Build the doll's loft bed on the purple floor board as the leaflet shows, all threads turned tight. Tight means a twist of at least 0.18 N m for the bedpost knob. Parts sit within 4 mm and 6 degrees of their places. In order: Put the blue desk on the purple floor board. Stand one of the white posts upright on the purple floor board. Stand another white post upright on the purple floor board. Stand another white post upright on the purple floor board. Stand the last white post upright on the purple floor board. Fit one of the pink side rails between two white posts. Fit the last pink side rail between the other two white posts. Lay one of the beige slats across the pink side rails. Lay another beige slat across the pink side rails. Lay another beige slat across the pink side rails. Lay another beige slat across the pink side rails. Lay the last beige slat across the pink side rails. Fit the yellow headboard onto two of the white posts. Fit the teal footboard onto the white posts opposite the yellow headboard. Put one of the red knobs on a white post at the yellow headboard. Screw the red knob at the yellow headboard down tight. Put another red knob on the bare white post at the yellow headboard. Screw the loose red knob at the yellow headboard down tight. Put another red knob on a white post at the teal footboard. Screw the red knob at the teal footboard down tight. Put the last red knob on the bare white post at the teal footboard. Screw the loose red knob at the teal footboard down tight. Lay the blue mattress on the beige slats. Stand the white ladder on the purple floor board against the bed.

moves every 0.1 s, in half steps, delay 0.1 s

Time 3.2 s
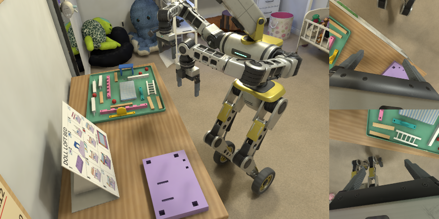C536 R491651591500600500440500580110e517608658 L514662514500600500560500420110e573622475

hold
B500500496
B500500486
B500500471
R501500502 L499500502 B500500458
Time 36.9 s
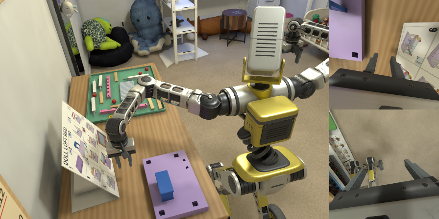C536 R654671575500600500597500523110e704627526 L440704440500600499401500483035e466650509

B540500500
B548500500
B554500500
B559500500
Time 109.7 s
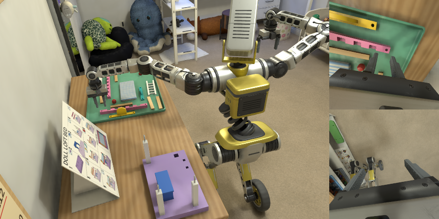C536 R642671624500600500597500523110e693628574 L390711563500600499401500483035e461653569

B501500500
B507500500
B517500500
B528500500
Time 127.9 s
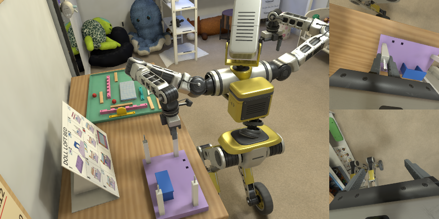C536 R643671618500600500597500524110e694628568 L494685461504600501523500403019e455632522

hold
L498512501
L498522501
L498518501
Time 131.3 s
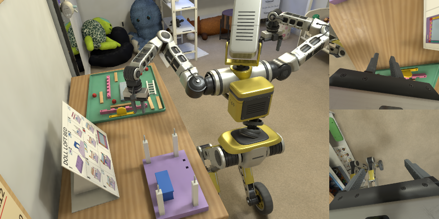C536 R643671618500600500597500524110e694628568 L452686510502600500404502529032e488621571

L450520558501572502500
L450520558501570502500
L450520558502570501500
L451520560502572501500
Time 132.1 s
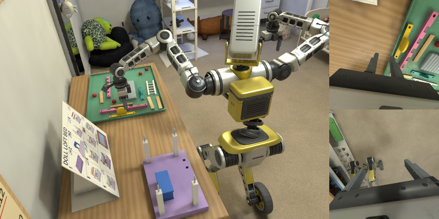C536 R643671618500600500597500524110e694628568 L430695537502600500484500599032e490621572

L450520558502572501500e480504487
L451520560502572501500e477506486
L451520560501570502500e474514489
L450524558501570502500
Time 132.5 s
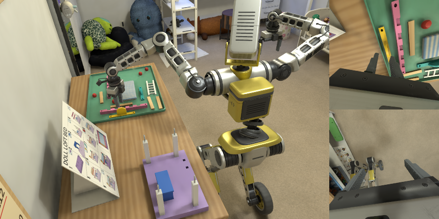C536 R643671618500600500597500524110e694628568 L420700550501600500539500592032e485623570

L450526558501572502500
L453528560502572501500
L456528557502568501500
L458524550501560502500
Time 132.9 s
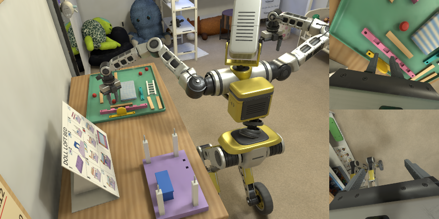C536 R643671618500600500597500524110e694628568 L409706563500600500581500558032e477629567

L466520539500548500500
L474514531500538500500
L483510520501524502500
L494504508501510502500
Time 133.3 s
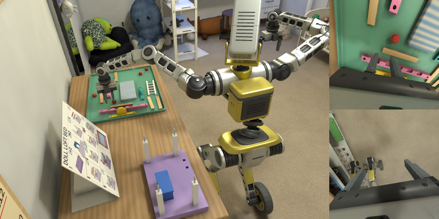C536 R643671618500600500597500524110e694628568 L402710571501600499597500526032e470637565

hold
hold
B504500500
B514500499
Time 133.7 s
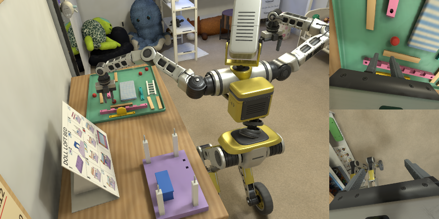C536 R643671618500600500597500524110e694628568 L400711573500600500598500519032e470638565

B527500499
B540500498
B550500497
B557500497
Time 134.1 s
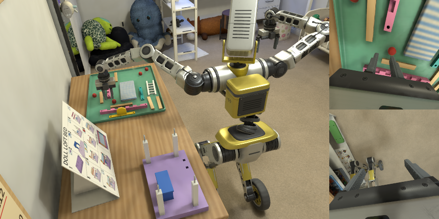C536 R641671625500600500597500524110e692628578 L398711581500600500598500518032e467638575

B559500497
B558500497
B553500498
B545500498
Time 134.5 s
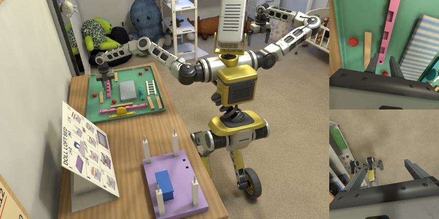C536 R636671652500600500597500523110e686628602 L392711611500600500598500517032e462638601

B534500498
B521500499
hold
hold
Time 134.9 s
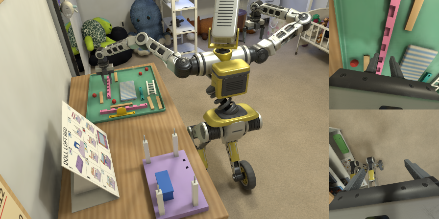C536 R632671668500600500597500522110e683628617 L389711627500600499599500517032e458638618

hold
hold
hold
hold
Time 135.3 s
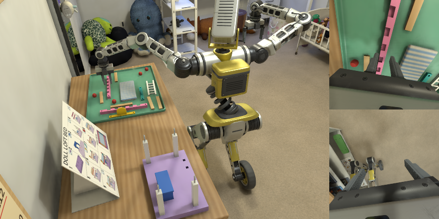C536 R632671667500600500597500523110e683628617 L389711627500600500599500517032e458638617

L499504498
L497508497
L497508497
hold
hold
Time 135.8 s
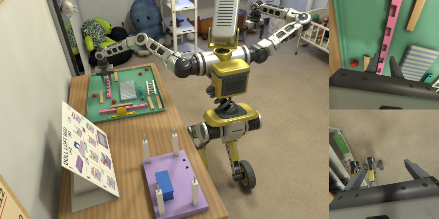C536 R632671667500600500597500523110e683628617 L389712626500600500599500517032e458639617

L500500500
hold
hold
L500500500500498500500
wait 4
L501500498
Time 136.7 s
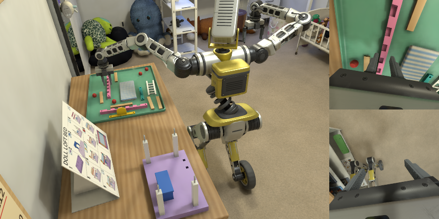C536 R632671667500600500597500523110e683628617 L388712626500600500598500518032e458639617

hold
hold
hold
L500512500
L498526501
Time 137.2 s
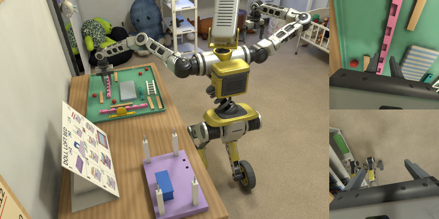C536 R632671667500600500597500523110e683628617 L389712626500600500598501518032e458639617

L498532499
L500532500
L500524500502500499500
L500516500
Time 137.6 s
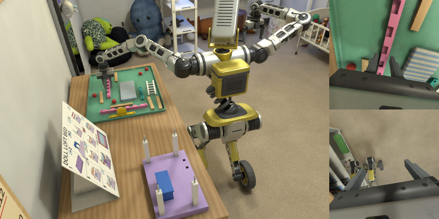C536 R632671667500600500597500523110e683628617 L388718626500600500598500518032e457642617

L500508500
hold
hold
L500500500500500500468
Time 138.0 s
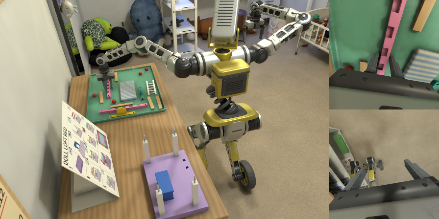C536 R632671667500600500597500523110e683628617 L388721626500600500598500518032e457643617

hold
hold
hold
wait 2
L500478500
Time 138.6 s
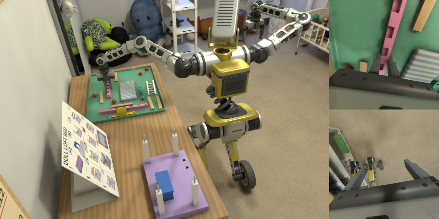C536 R632671667500600500597500523110e683628617 L388721626500600500598500518019e457643617

L503456495500498500500
L512444478500486500500
L522442456500470500500
L533450430499450498500
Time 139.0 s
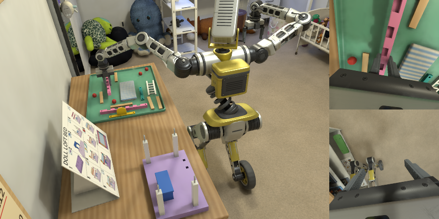C536 R632671667500600500597500523110e683628617 L390711623500600501597500525019e459637617

L544460410498436499500
L550466400498430499500
L551466397500428500500
L551468397500428500500
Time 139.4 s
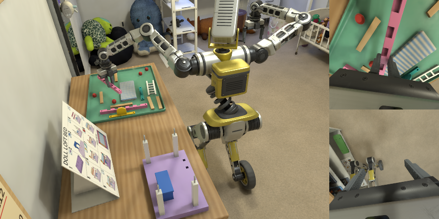C536 R632671667500600500597500523110e683628617 L400702603500600500574500568019e466625617

L550468400499428498500
L550468400499428498500
L549468398498430499500
L549468398498430499500
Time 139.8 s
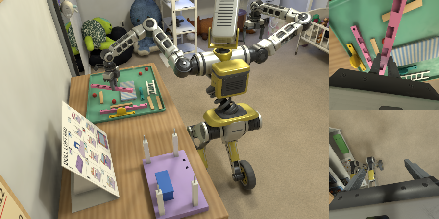C536 R632671667500600500597500523110e683628617 L411695581500600501527499596019e470619616

L549468398499428498500
L549466398500428500500
L549468398498428501500
L550468400498430499500
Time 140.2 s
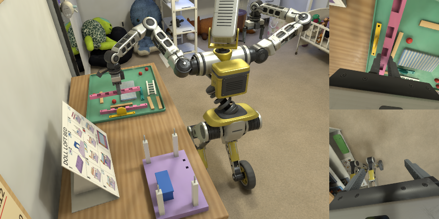C536 R632671667500600500597500523110e683628617 L422688558499600501473499596019e469616612

L549468398499430498500
L549468398499430498500
L552468399500430500500
L550468400500430500500
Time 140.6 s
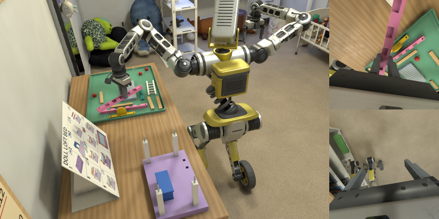C536 R632671667500600500597500523110e683628617 L433681536500600501427500568019e462616603

L549468398499430498500
L549468398498430499500
L548468402498430501500
L542470410500436500500
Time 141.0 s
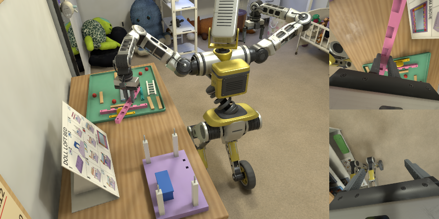C536 R632671667500600500597500523110e683628617 L444673513500600500402500520019e453617587

L538476422499446498500
L530482439498458499500
L522486456498470501500
L512492478500484500500
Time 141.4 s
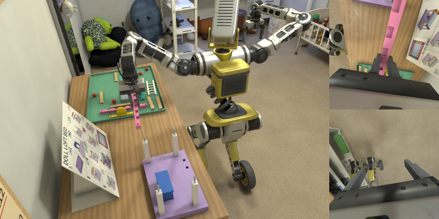C536 R632671667500600500597500523110e683628617 L452668498500600500402500482019e449619571

hold
L500498500
hold
B499500500
B493500500
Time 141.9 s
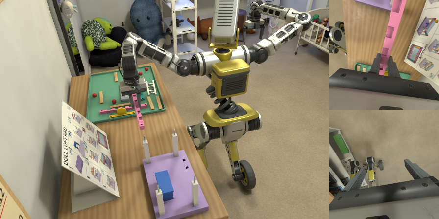C536 R632671667500600500597500523110e683628617 L453668496500600500403500478019e449620568

B482500500
B470500501
B459500501
B450500501
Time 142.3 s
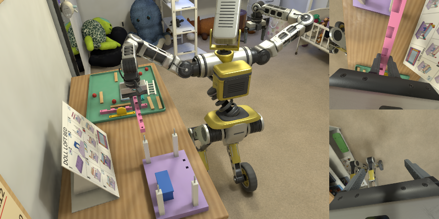C536 R634671660500600500597500523110e684628610 L455668489500600500402500478019e451620561

B444500502
B439500502
B437500502
B438500501
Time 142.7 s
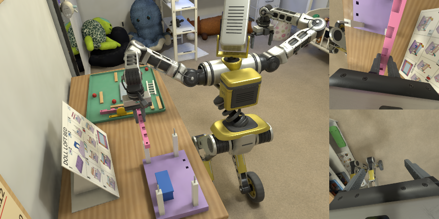C536 R639671637500600500597500523110e690628587 L461668465500600500403500477019e456619536

L500500500 B441500501
B446500501
B454500501
B464500501
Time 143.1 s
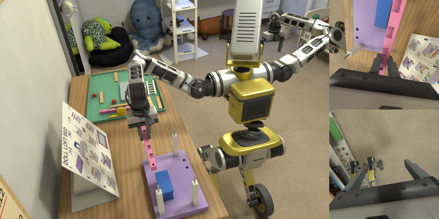C536 R645671611500600500597500523110e695628562 L467668439500600500403500477019e462619510

B475500501
B487500501
L499500502498500501500
hold
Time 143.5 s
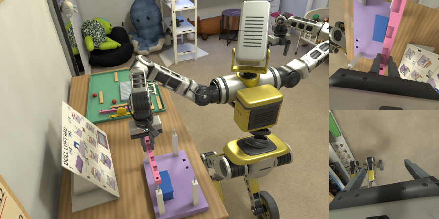C536 R647671600500600500597500524110e698628550 L470668426500600501403500477019e465619498

hold
hold
hold
hold
L498510501
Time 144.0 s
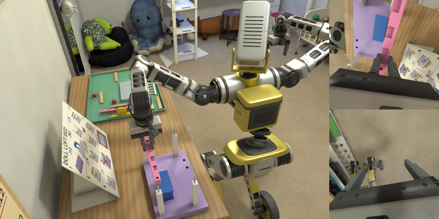C536 R647671600500600500597500524110e698628551 L470668427500600500403500477019e465620499

L497518503
L499514502
L501506502
L500502500
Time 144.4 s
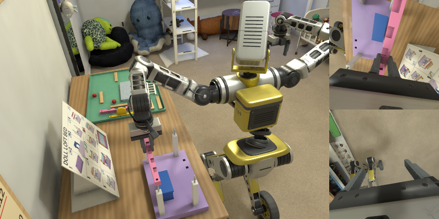C536 R647671600500600500597500524110e698628550 L470671427500600500403500477019e464620499

hold
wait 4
L499500502
hold
hold
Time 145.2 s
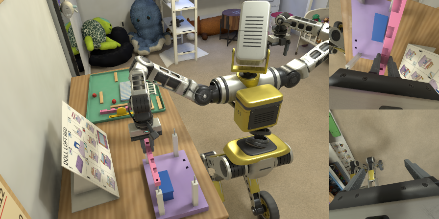C536 R647671600500600500597500524110e698628550 L469671427500600500403500477019e464621499

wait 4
L501506502499502498500
L502510501
L502512499
L500510500
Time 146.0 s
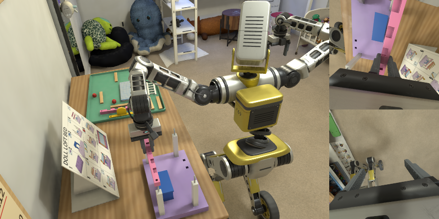C536 R647671600500600500597500524110e698628550 L470672428501600500403500478019e464621500

L500510500
L500510500
hold
hold
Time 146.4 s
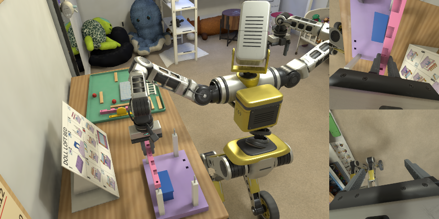C536 R647671600500600500597500524110e698628550 L470674428500600500403500478019e464622500

hold
L500510500
L500518500
L500522500
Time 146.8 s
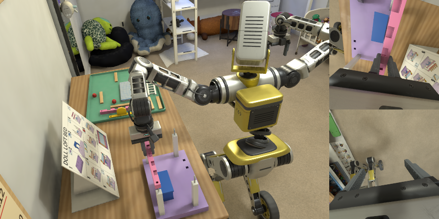C536 R647671600500600500597500524110e698628550 L470675428500600500403500478019e464622500

L500522500
L500520500
L500520500
L500516500
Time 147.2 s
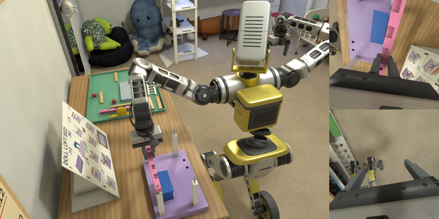C536 R647671600500600500597500524110e698628550 L470680428501600500403500477019e463623500

L500510500
hold
hold
L500504500500500500513
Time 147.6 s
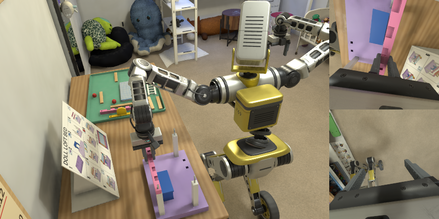C536 R647671600500600500597500524110e698628550 L470683428500600499403500477019e462624500

hold
hold
hold
L501488502
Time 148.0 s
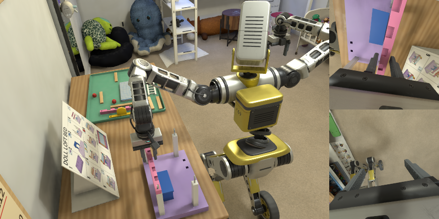C536 R647671600500600500597500524110e698628550 L470683428500600500403500478032e462624500

L499468502
L494454516500506500500
L487454541500516500500
L479460571500526500500
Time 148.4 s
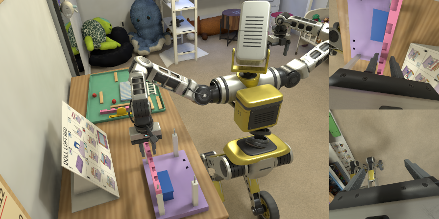C536 R647671600500600500597500524110e698628550 L469676430500600499402500481032e464622502

L471472598502532499500
L466484612502538499500
L465492615500540500500
L465504615500540500500
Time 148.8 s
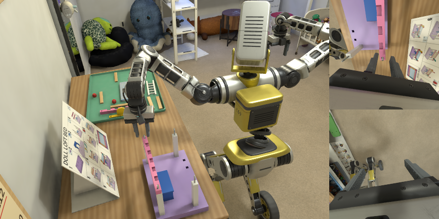C536 R647671600500600500597500524110e698628550 L462671452500600499400500507032e469618521

L466520612502538499500
L466532610502538499500
L466534610502538501500
L466534612502538501500
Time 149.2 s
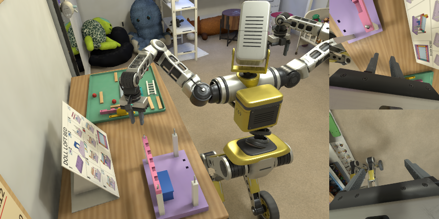C536 R647671600500600500597500524110e698628550 L455675477501600499407501536032e479621542

L466536610502538499500
L466536610502538499500
L466534610502538501500
L466534610501538502500
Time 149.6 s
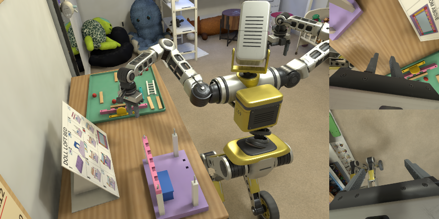C536 R647671600500600500597500524110e698628550 L447683501501600499421501561032e490627557

L466534610501538502500
L466534610502538499500
L466534610502538499500
L466534610502538501500
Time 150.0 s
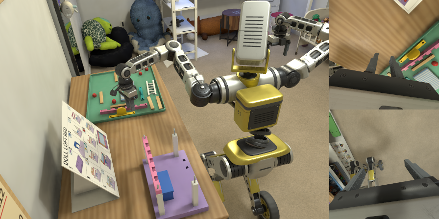C536 R647671600500600500597500524110e698628550 L440691526501600499442501582032e499633565

L466534610502538501500
L464534611501538502500
L463534609501538502500
L469540594502534501500
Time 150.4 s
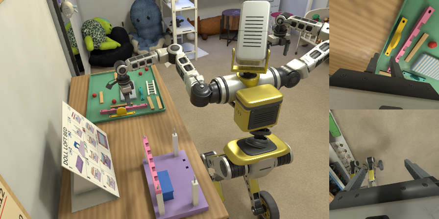C536 R647671600500600500597500524110e698628550 L432699550500600499468501595032e502639568

L477548569502524501500
L484546544501516502500
L490538524
L495528510502504499500
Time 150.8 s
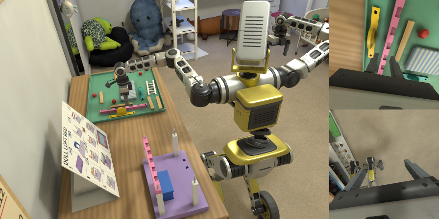C536 R647671600500600500597500524110e698628550 L428709564500600499485501599032e500646569

L497518505502502499500
L497508503
hold
hold
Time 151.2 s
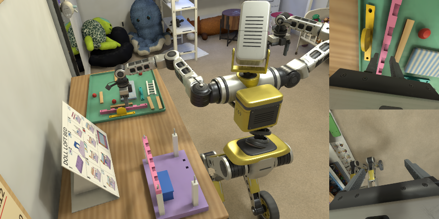C536 R647671600500600500597500524110e698628550 L427712565500600500486500599032e499648569

hold
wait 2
L499512498
L499522496
L499530496498500501500
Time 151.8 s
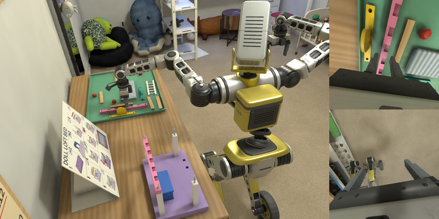C536 R647671600500600500597500524110e698628550 L427713565500600500486500599032e499649569

L500532500
L501526502
L500516500
hold
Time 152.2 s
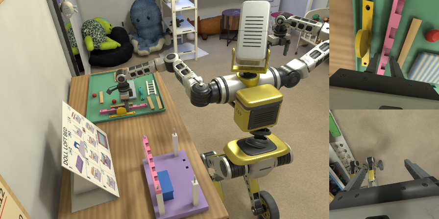C536 R647671600500600500597500524110e698628550 L427720565500600499486501599032e498652569

L500502500
hold
hold
L500500500500500500468
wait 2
